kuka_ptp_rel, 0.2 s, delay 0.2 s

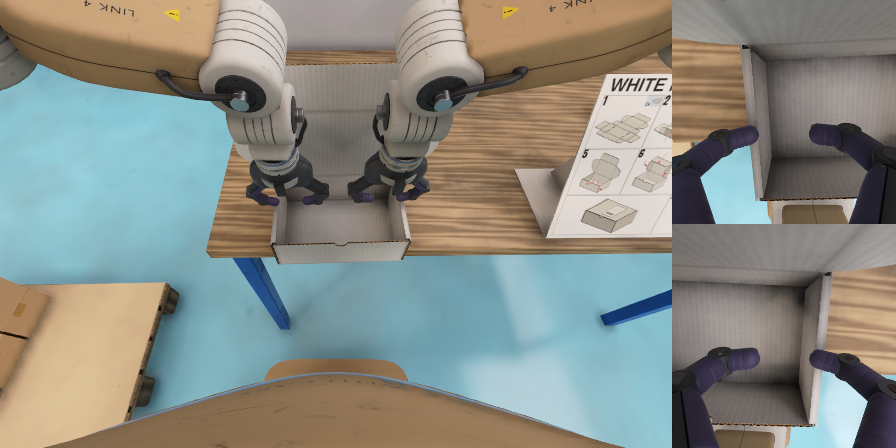R joints 109 3 -116 94 -64 3 -91, 429 -89 92, 21 0 -98, 4 -100 1, 41, tips 0 -28 130, 0 29 132. L joints 106 2 -112 93 -69 1 -87, 421 83 91, 20 1 -98, 3 -100 0, 42, tips 0 29 130, 0 -29 132. Torso joints 481. Base. Head 0 57. Camera 93 0 536, 54 0 -84, 0 -100 0

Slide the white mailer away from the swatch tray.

R: PTP_REL {A1 0.30, A2 3.38, A3 -0.58, A4 4.57, A5 0.40, A6 -3.23, A7 0.69}
R: GRIP(31.5)
R: SET_thumb({thumb_x 0.0, thumb_y 4.0, thumb_z -1.0})
R: SET_index({index_x 0.0, index_y -6.6, index_z -3.2})
L: PTP_REL {A1 0.27, A2 2.69, A3 -0.31, A4 4.20, A5 0.17, A6 -2.75, A7 1.19}
L: GRIP(30.5)
L: SET_thumb({thumb_x 0.0, thumb_y -4.5, thumb_z -1.0})
L: SET_index({index_x 0.0, index_y 6.6, index_z -3.2})
